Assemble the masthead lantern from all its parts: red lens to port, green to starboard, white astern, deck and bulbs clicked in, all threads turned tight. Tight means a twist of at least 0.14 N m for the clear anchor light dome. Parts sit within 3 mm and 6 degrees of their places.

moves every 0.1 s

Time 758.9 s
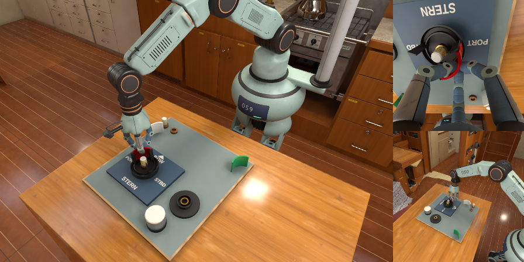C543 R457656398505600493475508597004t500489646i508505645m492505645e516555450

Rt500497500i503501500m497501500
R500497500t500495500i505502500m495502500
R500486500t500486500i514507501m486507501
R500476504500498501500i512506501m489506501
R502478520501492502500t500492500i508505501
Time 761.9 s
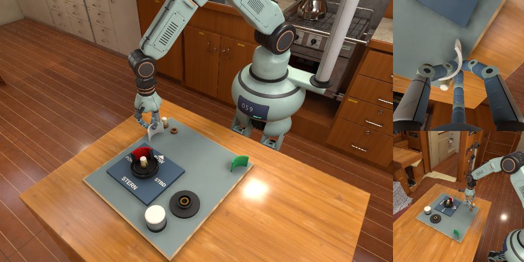C543 R460663434500600500427500568006t500490647i509506646m490506646e518542464

R500498500t500511495i489493493m509494494
R498488501499500499500t500510495i491493494
R494479503498500498500m507494495
R484483510498500497500i494492496
R475493516498500497500
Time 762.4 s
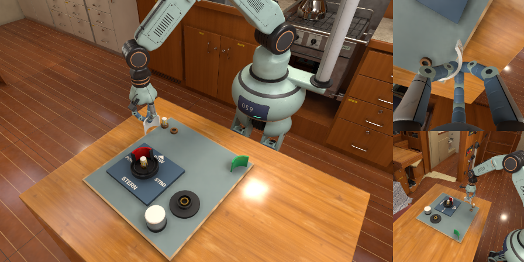C543 R457656436502600498427503568003t500491646i507506645m492506645e518541466

R479505513498500498500
R488511507499500499500
R496508502i494491495m505494496
R499503501
hold
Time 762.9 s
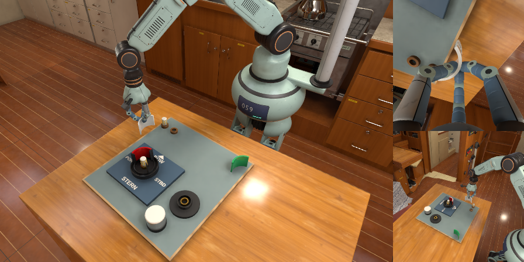C543 R451659440504600496427506568003t500491646i507505646m492506645e513545468

hold
R500504500498499500500i495491495m504494496
R500508501496497501500
R500508501
R500506500m503494497
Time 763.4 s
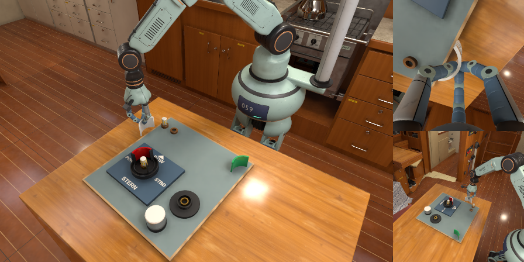C543 R451662440504600493425507566003t500491646i507505645m492506645e512545469

R500505499
R500505500
R500503500
hold
hold
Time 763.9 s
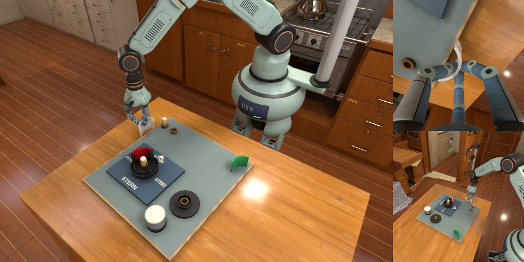C543 R450663440504600493425507566003t500491646i507505645m492506645e511546469

R501501500500500499500t500505498i498495498m501497499
Rt500499500i500500501m501500500
R501500500t500498500i502501500m498501500
R501499499t500496500i504502500m496502500
R500493499502500501500t500488500i510505500m489505501
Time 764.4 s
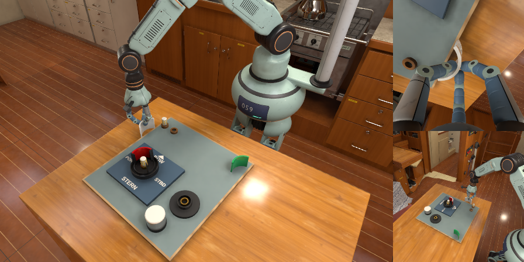C543 R451663440504600493425508566007t500488647i509507646m491507645e511546469

R500486500504499503500t500485499i513506500m486506501
R501481500505498503500t500489500i510505501m490504502
R501481499505499503500t500496500m495502501
R500489500
R499496500
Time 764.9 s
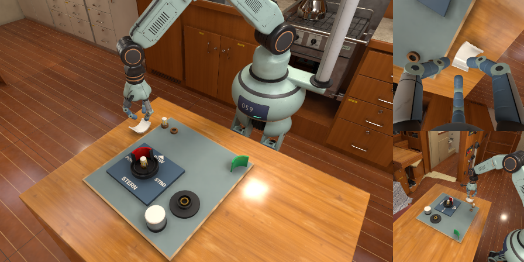C543 R451655440500600500424500565033t500475647i521512646m479512646e516542468

hold
hold
hold
hold
R500489500
